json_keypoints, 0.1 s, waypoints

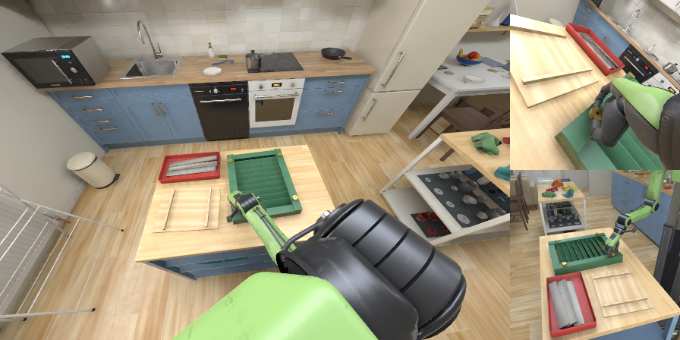R 465 -177 53, 0 0 -100, 100 -6 0, 8, tips 14 32 107, 22 64 109, 7 45 69, -10 42 63. Base. Head -35 52. Camera 111 -44 818, 51 -35 -79, -57 -82 0
{"arm": {"points": [464.5, -177.6, 173.2, 450.7, -176.6, 53.2, 478.6, -178.3, 53.2], "thumb": [13.5, 31.5, 107.3], "index": [21.9, 64.2, 108.7], "middle": [6.6, 44.8, 69.5], "ring": [-9.9, 41.6, 62.6]}, "base": [0.0, 0.0, 0.000], "head": [-0.609, 0.906]}

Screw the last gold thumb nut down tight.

{"arm": {"points": [465.8, -177.3, 173.3, 455.9, -176.5, 53.3, 475.8, -177.7, 53.3], "thumb": [18.8, 31.6, 105.6], "index": [18.1, 61.1, 107.2], "middle": [6.6, 44.8, 68.7], "ring": [-9.9, 41.6, 62.7]}, "base": [0.1, 0.0, 0.001], "head": [-0.608, 0.906]}
